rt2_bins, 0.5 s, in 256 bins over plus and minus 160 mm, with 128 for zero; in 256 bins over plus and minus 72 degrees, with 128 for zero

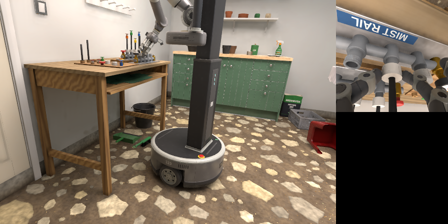R 494 -49 930, 41 29 -86, -50 86 5, 33, tips 0 -30 175, 30 95 176, 0 27 178, -30 97 175. Base. Camera -606 1357 999, 48 -81 -32, -85 -52 5

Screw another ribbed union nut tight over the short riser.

0 130 126 127 127 128 195 187 128 126 128 128 132 126 128 132 128 128 131 126 128 128 128
